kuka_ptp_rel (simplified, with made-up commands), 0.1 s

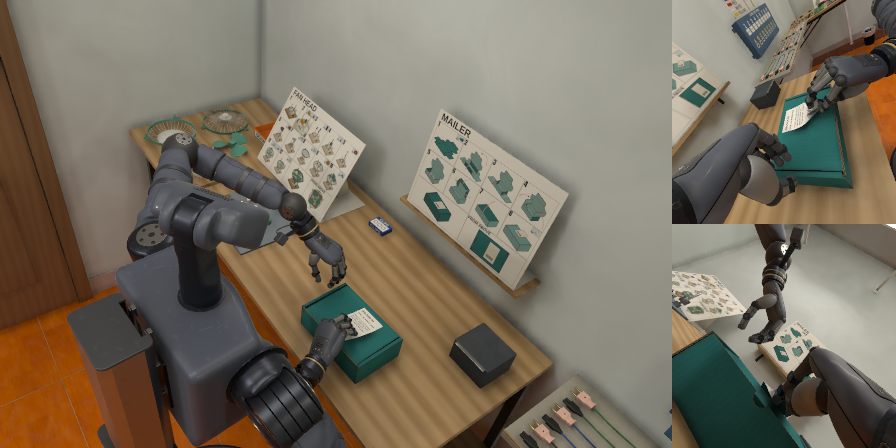R joints 17 34 -79 126 -71 -62 71, 417 -9 98, 86 13 -49, 41 38 83, 0, tips 12 51 121, 19 36 119, 4 57 126, -12 42 119, -27 47 109. L joints 99 57 -112 117 97 -34 -8, 463 125 129, -3 -10 -99, -46 89 -7, 20, tips 15 -30 124, 21 -65 126, 4 -65 126, -12 -65 122, -28 -67 110. Torso joints 673. Base. Camera -234 -599 1211, 53 54 -66, 77 -64 9

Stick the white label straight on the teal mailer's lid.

R: PTP_REL {A1 0.04, A2 0.12, A3 0.06, A4 -0.02, A5 0.05, A6 0.06, A7 0.18}
L: PTP_REL {A1 -1.03, A2 -3.09, A3 1.30, A4 -2.79, A5 3.49, A6 -1.73, A7 -4.78}
L: GRIP(20.3)
